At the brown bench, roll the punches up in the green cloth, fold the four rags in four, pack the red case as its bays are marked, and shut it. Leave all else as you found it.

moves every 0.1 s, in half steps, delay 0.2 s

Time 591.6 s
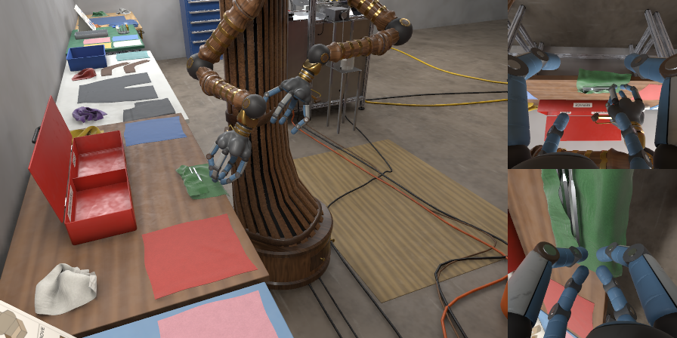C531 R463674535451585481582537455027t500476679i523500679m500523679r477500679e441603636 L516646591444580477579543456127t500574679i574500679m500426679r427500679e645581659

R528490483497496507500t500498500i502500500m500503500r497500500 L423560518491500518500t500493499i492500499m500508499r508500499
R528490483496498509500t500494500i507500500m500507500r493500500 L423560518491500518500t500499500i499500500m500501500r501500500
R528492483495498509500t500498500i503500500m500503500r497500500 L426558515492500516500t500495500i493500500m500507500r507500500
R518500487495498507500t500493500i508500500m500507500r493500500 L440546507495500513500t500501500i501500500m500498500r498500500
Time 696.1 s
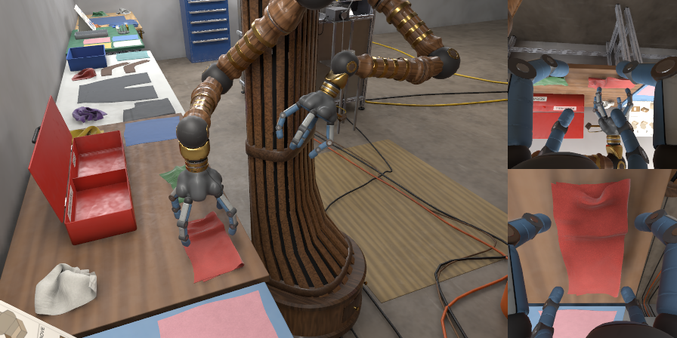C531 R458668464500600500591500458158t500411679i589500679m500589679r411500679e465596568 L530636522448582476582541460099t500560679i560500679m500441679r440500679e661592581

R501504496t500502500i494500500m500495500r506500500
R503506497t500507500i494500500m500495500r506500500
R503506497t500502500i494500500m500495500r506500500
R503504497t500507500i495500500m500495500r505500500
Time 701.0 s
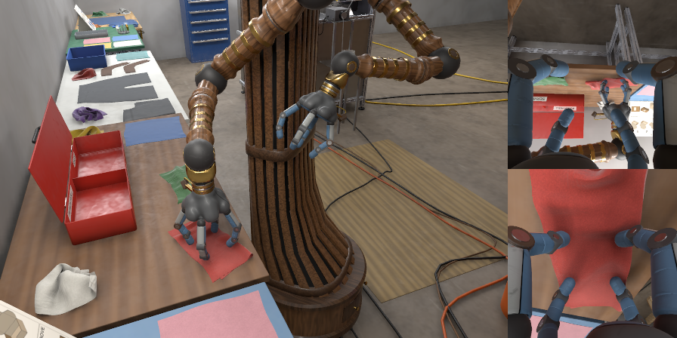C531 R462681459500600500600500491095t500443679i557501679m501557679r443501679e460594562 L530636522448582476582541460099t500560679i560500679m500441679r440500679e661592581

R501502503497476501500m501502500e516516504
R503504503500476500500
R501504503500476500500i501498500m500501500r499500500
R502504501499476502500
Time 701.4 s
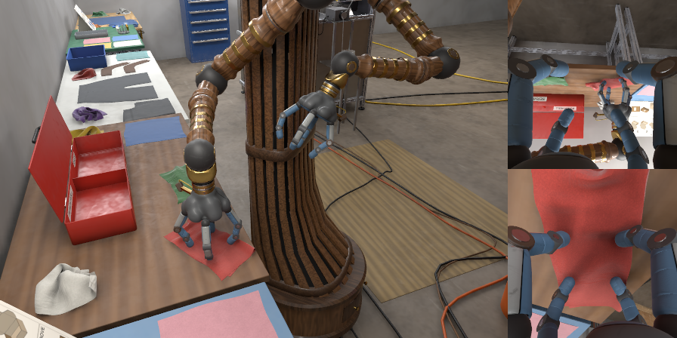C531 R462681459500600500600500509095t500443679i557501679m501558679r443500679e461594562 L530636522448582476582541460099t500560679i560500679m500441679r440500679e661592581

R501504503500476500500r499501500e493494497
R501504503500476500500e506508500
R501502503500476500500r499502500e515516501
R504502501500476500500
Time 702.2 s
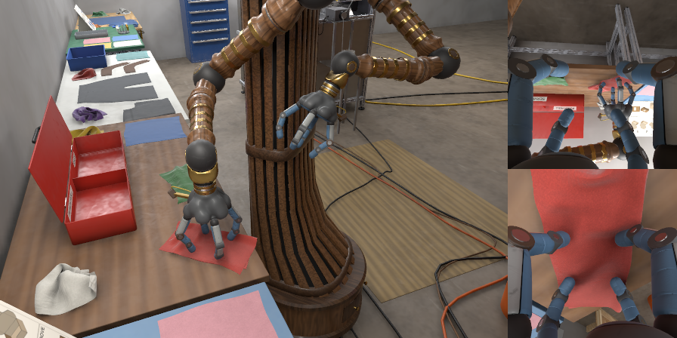C531 R463681458500600500591500542096t500443679i558500679m500558679r443500678e459592561 L530636522448582476582541460099t500560679i560500679m500441679r440500679e661591581

R506504502500478500500
R506502502498478499500
R506504502498478499500i500499500
R506504502500478500500e494494498
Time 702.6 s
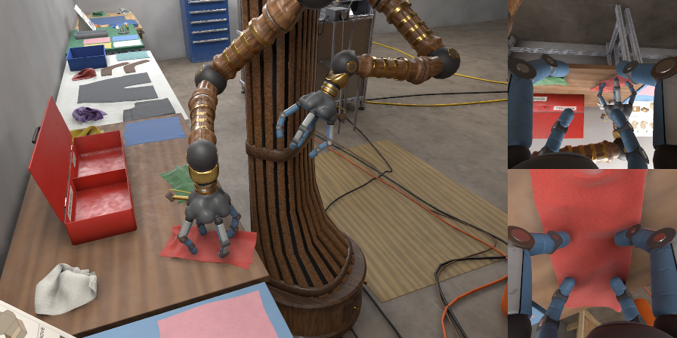C531 R464681458500600500582500557095t500443679i558499679m500557679r443500679e460594561 L530636522448582476582541460099t500560679i560500679m500441679r440500679e661591581

R506504502500476500500e508510501
R506504502500476500500e518518504
R507504503500478500500r498502500
R507504503500478500500
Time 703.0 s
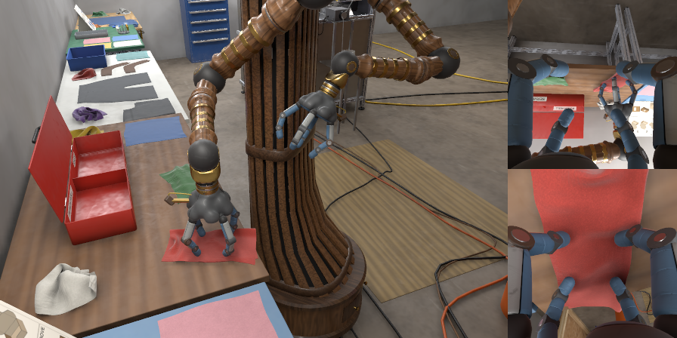C531 R465681458500600500572500569095t500443679i557500679m500557679r443500679e459593561 L530636522448582476582540460099t500560679i560500679m500441679r440500679e661591581

R506504502500478500500m500501500
R506502502500478500500
R506502502498478499500i500499501e491492496
R506502502498478499500
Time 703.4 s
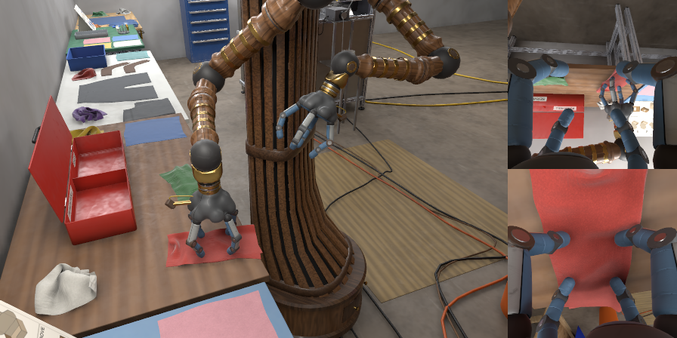C531 R466681459500600500560500580095t500443679i557500679m500557679r443500678e459592560 L530636522448582476582541460099t500560679i560500679m500441679r440500679e661591581

R507502503500478500500r499501501
R508504501500476500500i500499500
R506504500500478500500
R503504503499486497500
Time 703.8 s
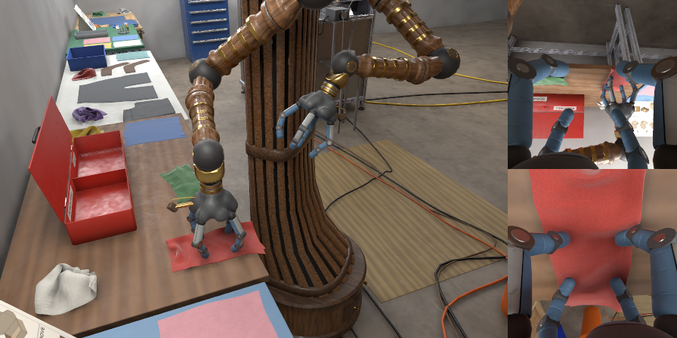C531 R467681459499600500547500588096t500443679i558500679m500558679r443501679e456589560 L530636522448582476582541460099t500560679i560500679m500441679r440500679e661592581

Rr498501501
hold
hold
R502492501500500500500e510512502 L509498510500496500500
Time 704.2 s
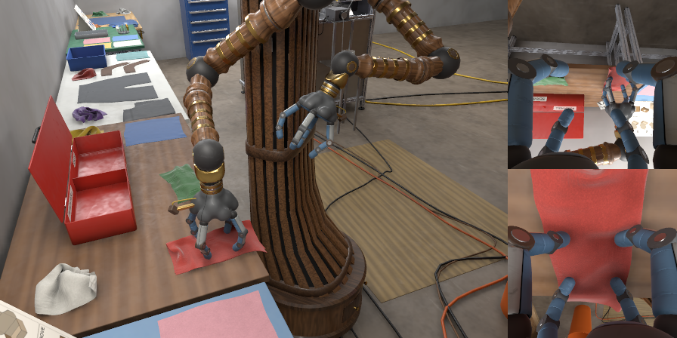C531 R468681459500600500539500592096t500443679i557500679m500558679r443500679e454587559 L530636522448582476582541460099t500560679i560500679m500441679r440500679e661592581

R502482501e515516506 L518500520500494500500
R501474503e515514506 L521500525500492500500
R500470504i500501500r501499499e511512504 L521498525500492500500
R501472503e504506501 L521500523500492500500
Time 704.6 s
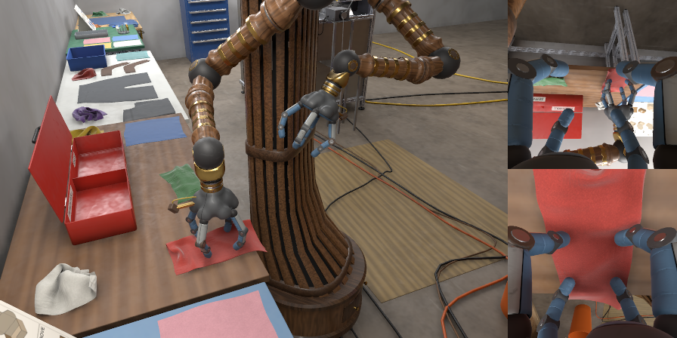C531 R468679458500600500539500592096t500443679i558499679m500558679r442501680e456589560 L532636524449582474583541463099t500560679i560500679m500441679r440500679e663592583

R507474505499500502500e499498502 L520500520500492500500
R536472513497502514500e506500513 L519500522500492500500
R571468522492504527500e518510522 L521498523501494498500
R588466527488504532500e521518518 L523500524501494498500
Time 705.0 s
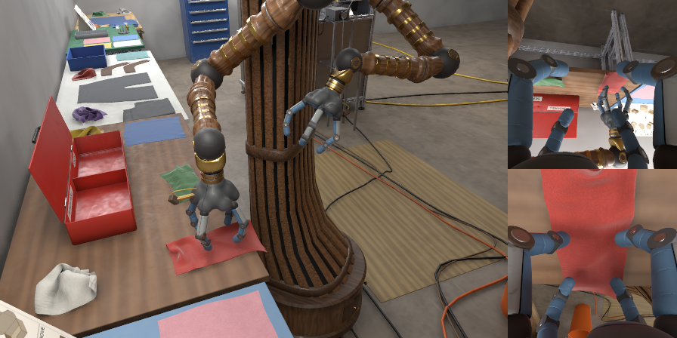C531 R468674459500600499539501592096t500443679i558500679m500558679r443500679e457590562 L536636528450582471585541467099t500560679i560500679m500441679r440500679e666594590

R588470527487504534500e519520505 L522500521500492500500
R574492524488502532500e517522494 L519500522500492500500
R561514521489500530500 L518498520500494500500
R556526521491500529500 L510500514500496500500
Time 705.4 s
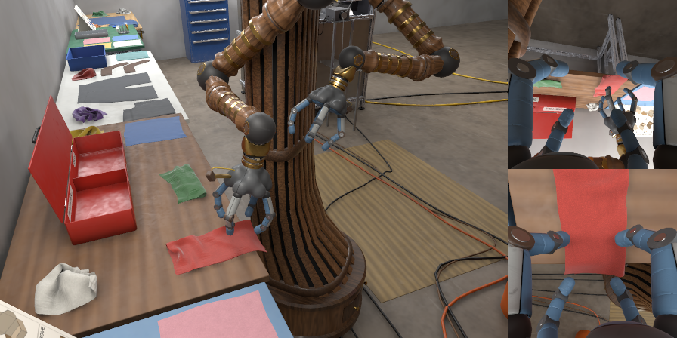C531 R484667464478597492540517590096t500443679i558500679m500558679r443500679e462593566 L541636532452582469587541472099t500560679i560500679m500441679r440500679e669595596

R556526523491500531500
R554524522491500531500
R550524521489500528500
R524530511492500522500
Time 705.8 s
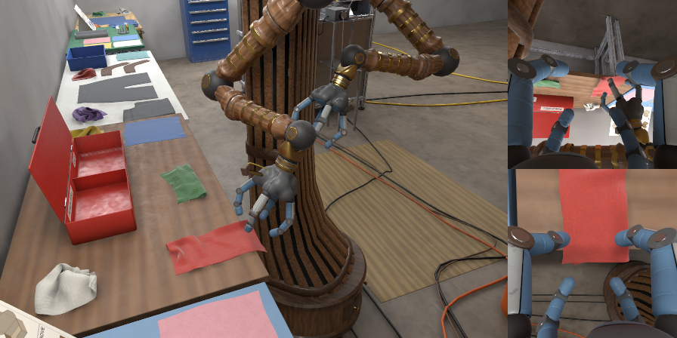C531 R498671468453587483534535587096t500443679i558500679m500558679r443500679e465599562 L543636535453582467588541475099t500560679i560500679m500441679r440500679e670595600

R496534500494500515500
R482536497496500511500
R480534497496500509500
R482534496496500509500
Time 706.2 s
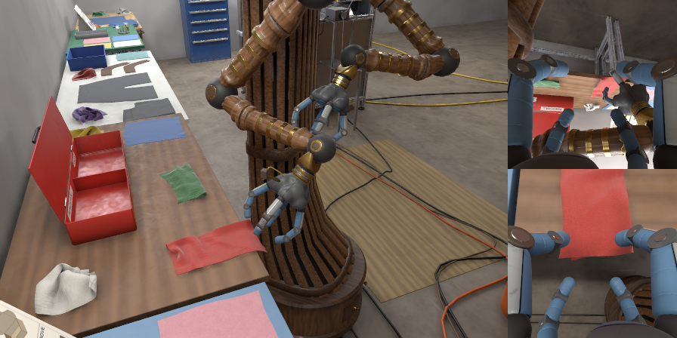C531 R501678469441577478527545585096t500443679i558500679m500558679r443500679e469604555 L544636535453582467588541475099t500560679i560500679m500441679r440500679e670595600

R484532496496500509500e511512493
R490518498497500507500 L501500503
R495504502
hold
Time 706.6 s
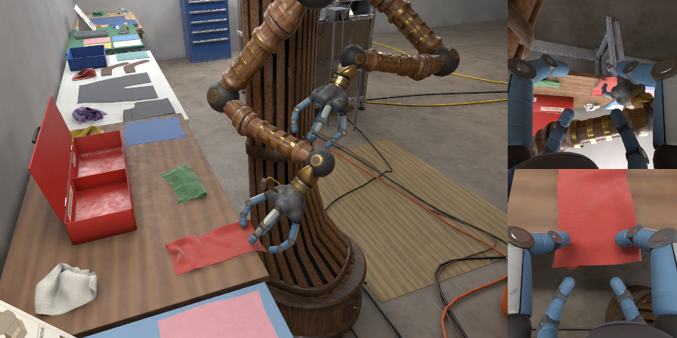C531 R497685468435572476524549584096t500443679i558500679m500558679r443500679e470606553 L544636535453582467588541475099t500560679i560500679m500441679r440500679e670595600

R499500502
hold
hold
hold
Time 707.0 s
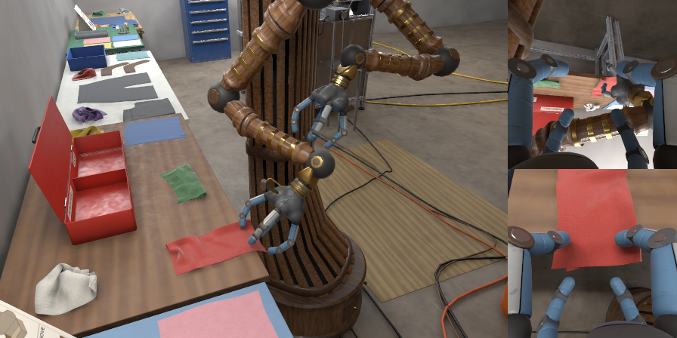C531 R497685468434572476524549584096t500443679i558500679m500558679r443500679e470606553 L544636535453582467588541475099t500560679i560500679m500441679r440500679e670595600

L497500501
hold
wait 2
R489498502
R477498500
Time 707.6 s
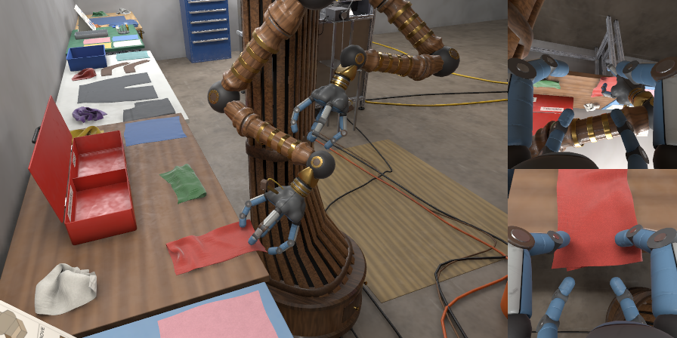C531 R497685468435572476524549584096t500443679i558500679m500558679r443500679e471606553 L543636535453582467588541475099t500560679i560500679m500441679r440500679e670596600

R473498498
R473498498
R475498497
R478498496
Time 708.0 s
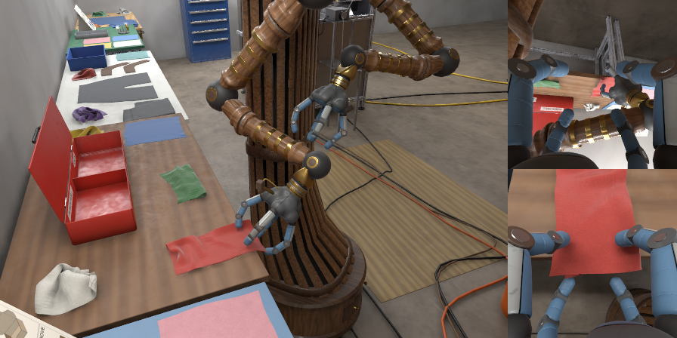C531 R493685467435572476524549584096t500443679i558500679m500558679r443500679e469605554 L543636535453582467588541475099t500560679i560500679m500441679r440500679e670596600

R478500496
R480498497t500501500i498500500m500498500r501500500
R488492498t500503499i495500499m500495499r504500499
R497488501t500502500i498500500m500498500r502500500
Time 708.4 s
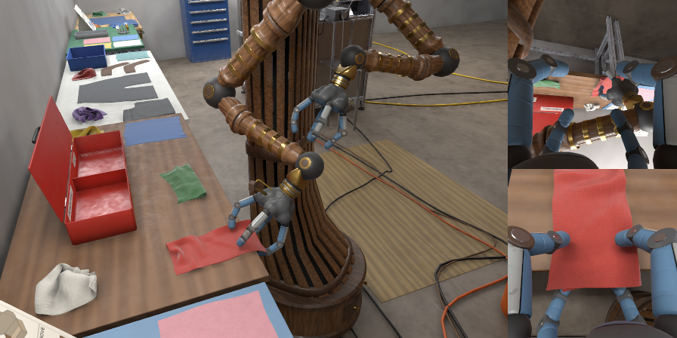C531 R488685466435572476524549584096t500443679i558500679m500558679r443500679e467603555 L543636535453582467588541475099t500560679i560500679m500441679r440500679e670596600

R503486503t500502500i497500499m500497500r503500500
R503486503t500505500i493500499m500493499r507500499
R503490503t500506499i491500498m500491498r509500498
R501490503i493500499m500493499r509499498
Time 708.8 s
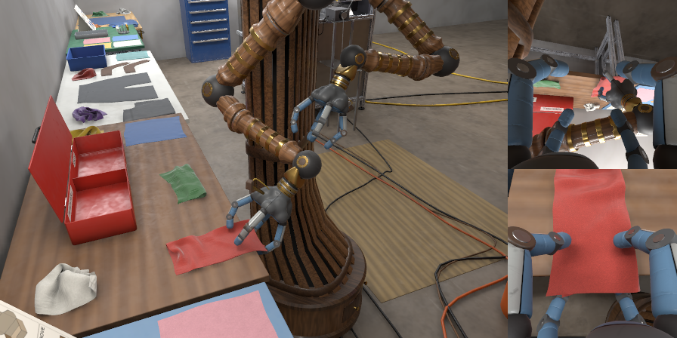C531 R487684466435572476524549584090t500445678i555500679m500555678r445500678e466602555 L543636535453582467588541475099t500560679i560500679m500441679r440500679e670596600

R501492503t500504499i495500499m500494499r507499499
R501492503t500503500i496500500r505499500
R501494503t500503500m501496500r505499500
R501494503t500503500i497500500m501497500r505499500
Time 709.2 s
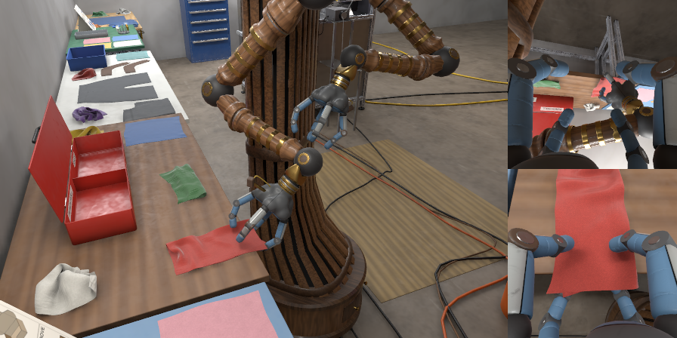C531 R488682466435572476524549584077t500451677i546500677m499548677r452501677e466601555 L544636535453582467588541475099t500560679i560500679m500441679r440500679e670596600

R501492503t500503500i497500500m501496500r505499499
R500492504t500503500i497500500r505499499
R500492504t500503500i497500500m500496500r505499499
R503492503i497500500
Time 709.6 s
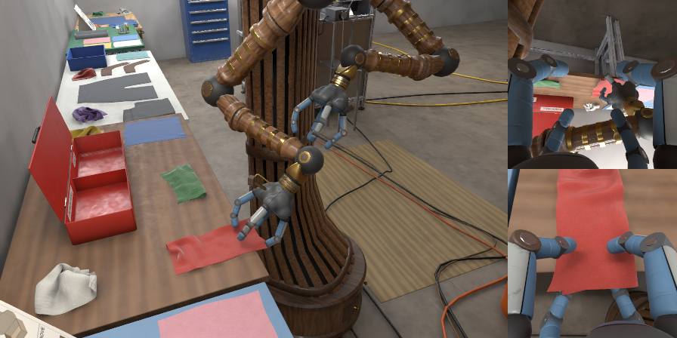C531 R489681466435572476524549584069t500455677i542500677m500544677r456501678e466601555 L543636535453582467588541475099t500560679i560500679m500441679r440500679e670596600

Rt500502500i497500500m500496500r504499500
R501496503t500503499i497500499m500496499r504500499
R501496503t500504500i496500499m500495499r505500499
R503498503i496500499
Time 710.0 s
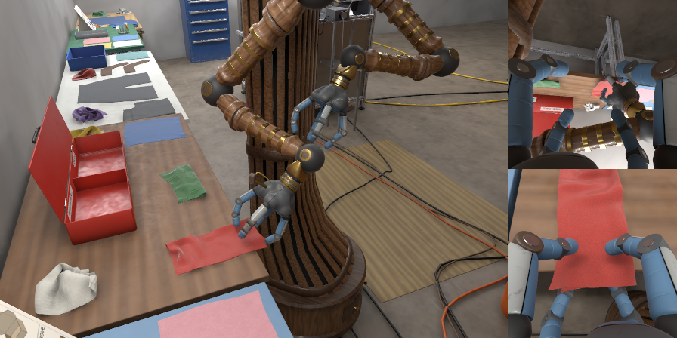C531 R489679466435572476524549584062t500458677i539500677m500540677r460500677e465601555 L543636535453582467588541475099t500560679i560500679m500441679r440500679e670596600

R503498503t500503500i495500499m500496499r505500499
R502496505t500500502i502500503m500501503r498500503
Rt500505502i497500503m500496503r503500503
R501496503t500509501i498500502m500498502r507500502
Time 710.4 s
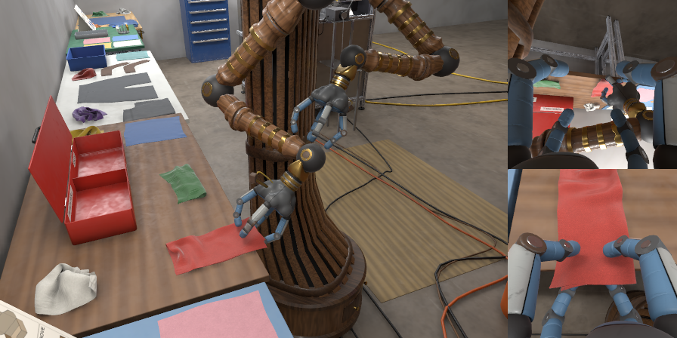C531 R490679466435572476524549584053t500462677i534500676m500535676r465500676e466601555 L543636535453582467588541475099t500560679i560500679m500441679r440500679e670596600

Rt500505500m500495500r504500500
R503496503t500505500i495500500m500494500r505500500
R503498503t500505500r505500500
R501500503501500498500i496500500m500495500
